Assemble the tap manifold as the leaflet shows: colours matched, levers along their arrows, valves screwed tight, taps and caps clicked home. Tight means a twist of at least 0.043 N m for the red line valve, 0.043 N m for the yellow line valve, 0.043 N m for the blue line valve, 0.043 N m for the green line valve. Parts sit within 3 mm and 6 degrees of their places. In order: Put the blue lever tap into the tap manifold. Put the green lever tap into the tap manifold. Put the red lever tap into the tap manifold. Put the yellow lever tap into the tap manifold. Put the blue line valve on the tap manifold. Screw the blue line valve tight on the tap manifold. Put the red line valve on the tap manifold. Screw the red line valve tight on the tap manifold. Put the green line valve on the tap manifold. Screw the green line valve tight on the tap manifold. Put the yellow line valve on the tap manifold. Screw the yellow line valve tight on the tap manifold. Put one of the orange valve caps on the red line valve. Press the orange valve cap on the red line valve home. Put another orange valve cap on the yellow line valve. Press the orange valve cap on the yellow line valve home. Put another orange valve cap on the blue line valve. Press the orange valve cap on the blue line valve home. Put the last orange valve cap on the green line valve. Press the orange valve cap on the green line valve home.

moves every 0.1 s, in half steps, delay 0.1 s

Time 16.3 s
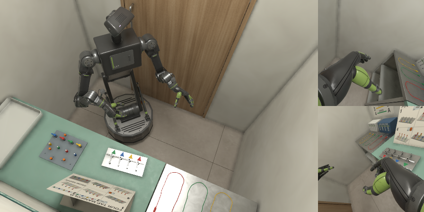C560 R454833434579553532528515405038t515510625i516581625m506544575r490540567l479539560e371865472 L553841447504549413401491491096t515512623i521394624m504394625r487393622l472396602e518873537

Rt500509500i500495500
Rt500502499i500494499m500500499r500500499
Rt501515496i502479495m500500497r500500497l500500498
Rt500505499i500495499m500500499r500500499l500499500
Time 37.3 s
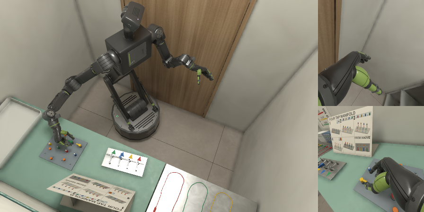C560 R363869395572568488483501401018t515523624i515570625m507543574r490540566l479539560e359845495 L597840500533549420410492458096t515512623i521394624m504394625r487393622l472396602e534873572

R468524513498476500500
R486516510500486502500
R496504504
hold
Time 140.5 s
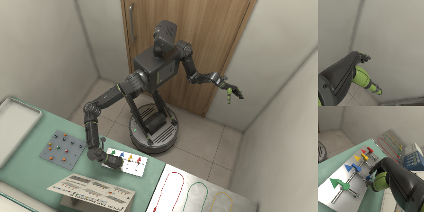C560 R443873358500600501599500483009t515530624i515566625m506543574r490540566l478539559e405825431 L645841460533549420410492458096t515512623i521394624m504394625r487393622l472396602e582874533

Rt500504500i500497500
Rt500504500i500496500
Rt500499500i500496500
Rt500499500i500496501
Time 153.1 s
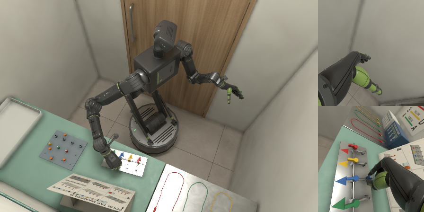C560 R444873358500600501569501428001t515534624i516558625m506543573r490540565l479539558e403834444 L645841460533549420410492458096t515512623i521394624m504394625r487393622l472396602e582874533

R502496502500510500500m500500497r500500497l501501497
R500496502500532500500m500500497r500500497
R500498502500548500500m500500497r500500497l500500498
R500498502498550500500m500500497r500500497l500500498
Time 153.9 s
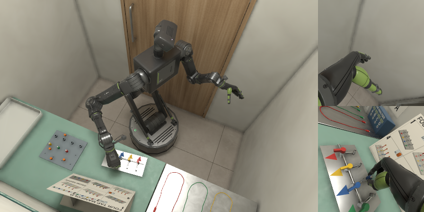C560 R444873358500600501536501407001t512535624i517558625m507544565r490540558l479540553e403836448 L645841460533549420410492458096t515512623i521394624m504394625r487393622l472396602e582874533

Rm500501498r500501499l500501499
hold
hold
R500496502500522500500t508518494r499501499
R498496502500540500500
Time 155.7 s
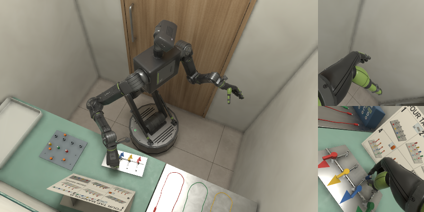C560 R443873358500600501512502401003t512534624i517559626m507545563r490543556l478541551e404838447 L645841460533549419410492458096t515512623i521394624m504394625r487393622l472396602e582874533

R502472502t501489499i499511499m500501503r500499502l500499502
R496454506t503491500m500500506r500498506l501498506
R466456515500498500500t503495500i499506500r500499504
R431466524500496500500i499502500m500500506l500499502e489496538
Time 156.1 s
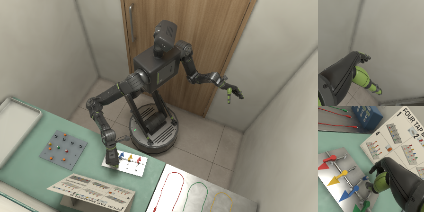C560 R442866359500600501513501401018t514524624i516569625m507545567r490541560l479540555e404837446 L645841460533549420410491458096t515512623i521394624m504394625r487393622l472396602e582874533

R409480529500496500500i499500500m500499505r500500502l500500502e488498550
R403490531500496500500m500499504
R399498531500496500500m500499503
R399498531500496500500r500500502l500500502e505516536
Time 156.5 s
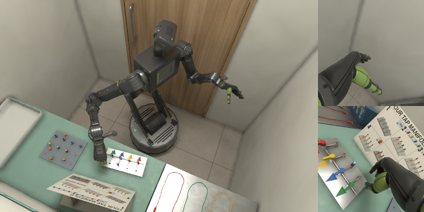C560 R422863364500600501515501401018t514524624i515570625m507544573r490541563l478539558e402837456 L645841460533549419410492458096t515512623i521394624m504394625r487393622l472396602e582873533

R401500531500496500500r500500502e511522524
R403504531500496500500r500500502l501500501e505512520
R403508531500496502500
R401508531500496502500r500499501
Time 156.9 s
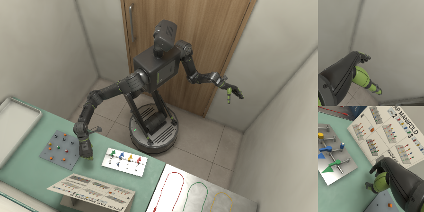C560 R401864371501600501518500402018t514524624i515570625m507543574r490541565l479539559e403841463 L645841460533549419410492458096t515512623i521394624m504394625r487393622l472396602e582873533

R401508531500496500500
R403510529500496500500
R405512529500496502500
R405512529500494502500
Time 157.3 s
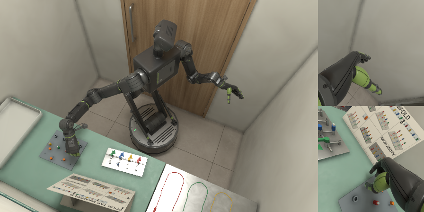C560 R379866377501600500521500402018t514524624i515570625m507543574r490540566l479539559e402838465 L645840460533549419410492458096t515512623i521394624m504394625r487393622l472396602e582873533

R409514527e493484474
R417518523500496502500e497490464
R439522518
R462520511500498502500
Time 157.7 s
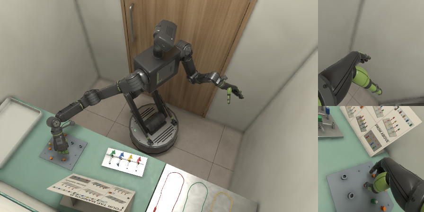C560 R360871382501600500525500403018t514524624i515570625m507543574r490540566l479539559e400835460 L644841460533549419410492458096t515512623i521394624m504394625r487393622l472396602e582874533

R482510505
R496502504
R500498502
hold
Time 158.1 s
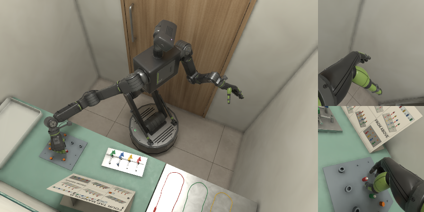C560 R356873384500600500525500403018t514524624i515570625m507543574r490540566l479539559e400834457 L645840460533549419410492458096t515512623i521394624m504394625r487393622l472396602e582874533

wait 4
R504498498
R506498498
hold
hold
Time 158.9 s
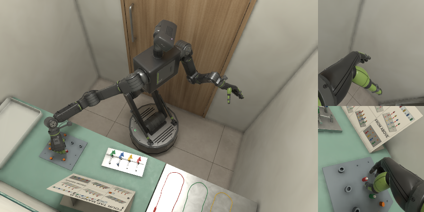C560 R356873383500600500525500403018t514524624i515570625m507543574r490540566l479539559e400834457 L645840460533549419410492458096t515512623i521394624m504394625r487393622l472396602e582874533

hold
R502516500t501502500i500499500
R502532500t501508499i501494499m500500498r500500499l500500499
R502532500t501502500i500498500m499500500r500500501l500499500
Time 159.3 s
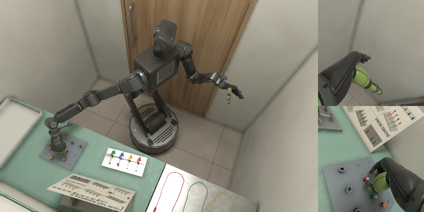C560 R356876383500600500525500403017t515525624i515570625m507543574r490540566l479539559e400834457 L645840460533549419410492458096t515512623i521394624m504394625r487393622l472396602e582874533

R502524500500498500500t501508499i501493499m500500498r500500499l500500499
R502514502t499500500i500501500m500500501r500500501l500500501
R502502502500500500500t500507499i500494499m500500499r500500499l500500499
R502498502t500496501i499502501m500500501r500500501l500500501
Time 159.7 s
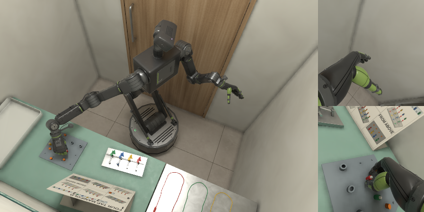C560 R356881383500600500526500403009t515531624i516565625m506543573r490540566l479539559e401836456 L644840460533549419410492458096t515512623i521394624m504394625r487393622l472396602e582874533

Rt500496501
hold
hold
Rt500506500i500495500
hold
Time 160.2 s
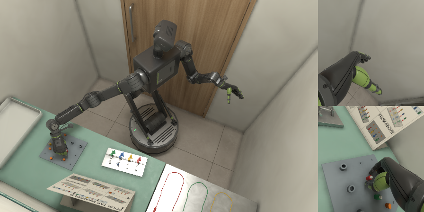C560 R356881383500600500526500403012t515528625i515566625m506543574r490540566l478539560e401836456 L645840460533549419410492458096t515512623i521394624m504394625r487393622l472396602e582874533

Rt500506500i500495500
R502498502t500505500i501494500
Rt500500499
R502498500t500499500i500496500
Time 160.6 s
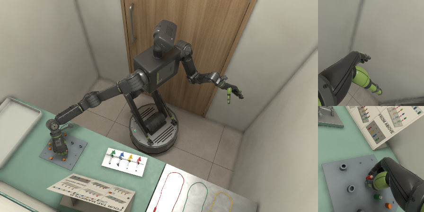C560 R356881383500600500526500403004t515533625i516561626m506543574r490540566l478539560e401836456 L645840460533549419410492458096t515512623i521394624m504394625r487393622l472396602e582874533

Rt500508498i500494498r500500499l500500499
Rt501516496i501489496m500500497r500500497l501500497
Rt502521493i503485493
Rt502518493m500500497r500500497l501501497
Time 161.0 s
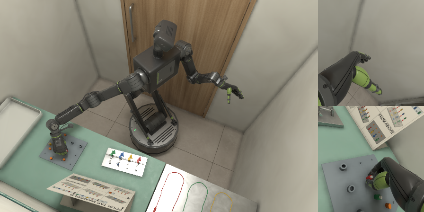C560 R356881383500600500526500403002t515534625i516558626m506543573r490540565l479539559e401836456 L645840460533549419410492458096t515512623i521394624m504394625r487393622l472396602e582874533

R502494500t502519493i503483493m500500497r500500497l501500497
R502486500t502518494m500500497r500500497l501500498
R502478500m500500497r500500497l500500498
R504474500
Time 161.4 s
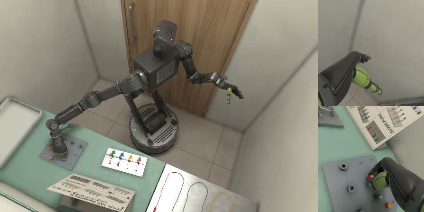C560 R356880383500600500525500403000t515536624i516558625m507543569r490540561l479539555e401836456 L644840460533549419410492458096t515512623i521394624m504394625r487393622l472396602e582874533

R504478500m500500497r500501497l500500498
R502486502
Rm500500497r500501498l500501498
R502496500
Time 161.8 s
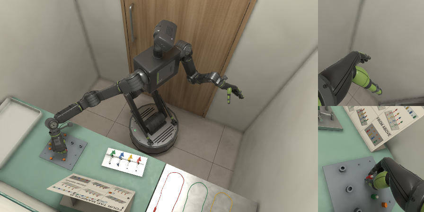C560 R356876383500600500526500403000t515536624i516559625m507544566r490541558l479540553e400835457 L645840460533549419410492458096t515512623i521394624m504394625r487393622l472396602e582874533

hold
Rm500501498r499501499l500501499
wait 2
R506476500500496500500r500502499
R516456499500488500500
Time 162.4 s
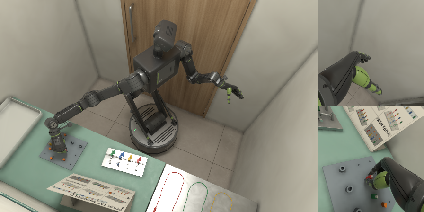C560 R356876383500600500526500403001t515536624i516559625m507545563r490542556l478541551e400834457 L645840460533549419410492458096t515512623i521394624m504394625r487393622l472396602e582874533

R540446489498478500500
R565450482498470500500
R579460478498466500500
R585470477500464500500
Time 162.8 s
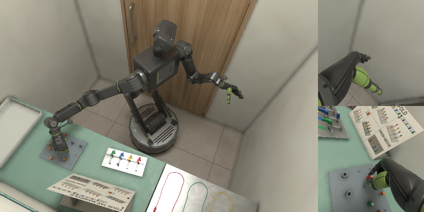C560 R362868382500600499537499407001t515536624i516559625m507545563r490543556l478541551e399833457 L644840460533549419410492458096t515512623i521394624m504394625r487393622l472396602e582874533

R587476477500464500500
R589478475498464498500
R589482475498464498500
R591484475500462498500
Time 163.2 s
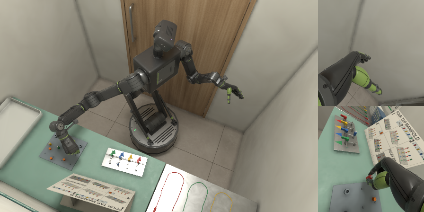C560 R382861376500600499562499422001t515536624i516559625m507545563r490543556l478541551e400834454 L645841460533549420410492458096t515512623i521394624m504394625r487393622l472396602e582874533

R591486475500462498500
R589488475498464498500
R589490475498464500500
R589492477498464498500
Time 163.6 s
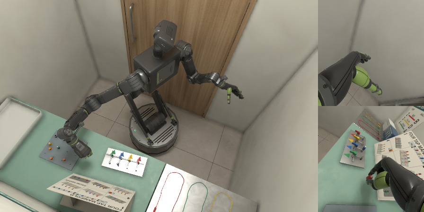C560 R401859370502600498582498442001t515536624i516559625m507545563r490543556l478541551e402834448 L645841460533549420410492458096t515512623i521394624m504394625r487393622l472396602e582874533

R591492475498464498500e507488462
R589494475500464498500e507482460
R591494475500464498500e509480456
R589496475498466498500
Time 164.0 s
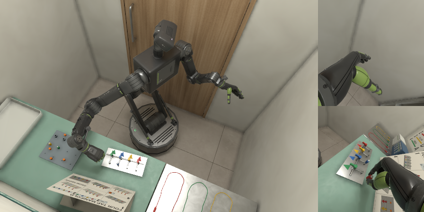C560 R421858364503600498594497466001t515536624i516559625m507545563r490543556l478541551e404832440 L645840460533549420410492458096t515512623i521394624m504394625r487393622l472396602e582873533

R589498475498464498500
R589500475498464498500
R589500475498464498500t503518494
R591502477500464496500
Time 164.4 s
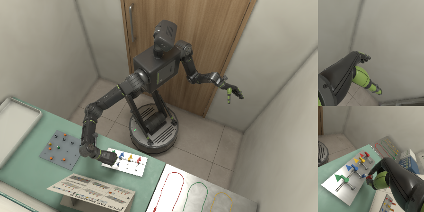C560 R437858359504600499599496489001t515536624i516559625m507545563r490543556l478541551e407827429 L645841460533549420410492458096t515512623i521394624m504394625r487393622l472396602e582873533

R591506477500464496500e522434439
R589510477500464496500e526396433
R577512482500468498500
R561514484498474498500e562352430
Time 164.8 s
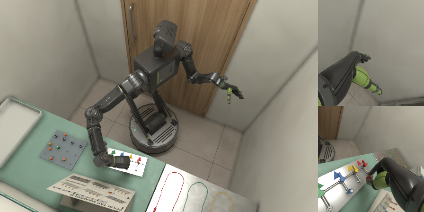C560 R459860353505600501598495520001t515536624i516559625m507545563r490543556l478541551e412812415 L645841460533549420410492458096t515512623i521394624m504394625r487393622l472396602e582874533

R548520486498480498500
R542534491500482496500
R526530495498488496500
R508516498498494498500
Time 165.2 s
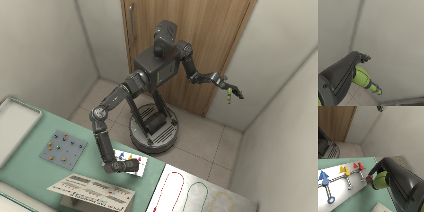C560 R470865350505600502593495536001t515536624i516559625m507545563r490543556l478541551e426790403 L645841460533549420410491458096t515512623i521394624m504394625r487393622l472396602e582873533

hold
R500498504
hold
hold
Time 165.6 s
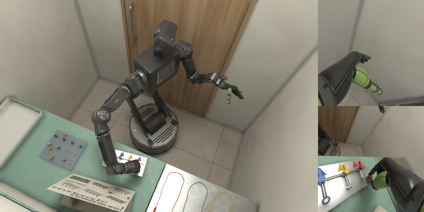C560 R471867349506600501592494539001t515536624i516559625m507545563r490543556l478541551e428790401 L645841460533549420410492458096t515512623i521394624m504394625r487393622l472396602e582873533

hold
hold
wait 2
R500496504
R498496506
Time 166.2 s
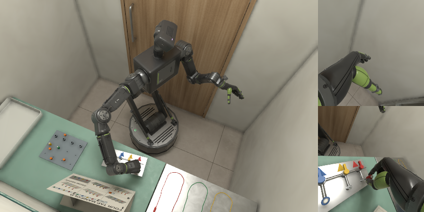C560 R471867349506600501592494539001t515536624i516559625m507545563r490543556l478541551e428790401 L645841460533549420410492458096t515512623i521394624m504394625r487393622l472396602e582873533

hold
hold
hold
R500500506
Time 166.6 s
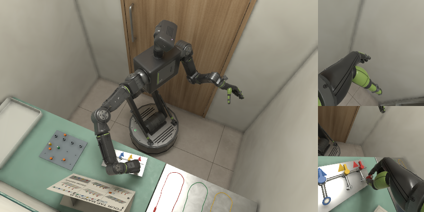C560 R471867350506600501592494538001t515536624i516559625m507545563r490543556l478541551e428790401 L645841460533549420410492458096t515512623i521394624m504394625r487393622l472396602e582873533

R500504506498500500500
R500508506
R500510504
R500510504
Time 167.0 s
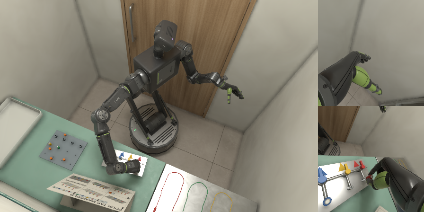C560 R471869350506600500592494539001t515536624i516559625m507545563r490543556l478541551e427790402 L645841460533549420410492458096t515512623i521394624m504394625r487393622l472396602e582873533

R500508504
hold
R500498502
R500500502
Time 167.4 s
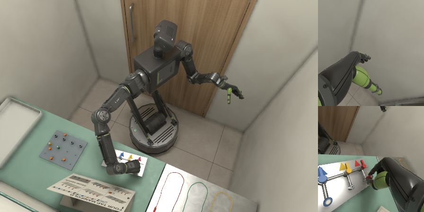C560 R471871350506600500592494539001t515536624i516559625m507545563r490543556l478541551e428791401 L645841460533549420410492458096t515512623i521394624m504394625r487393622l472396602e582873533

hold
hold
R500500502
R500502502500506500500
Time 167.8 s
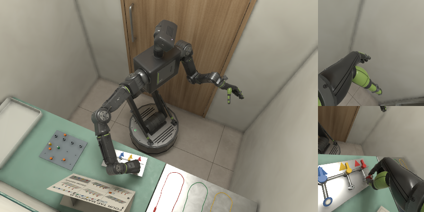C560 R471871350506600500592494539001t515536624i516559625m507545563r490543556l478541551e428791401 L645841460533549420410492458096t515512623i521394624m504394625r487393622l472396602e582873533

R500504504500536502500e451530530
R498504504500570502500
R498502504498584500500e401606591
R502504504498584500500
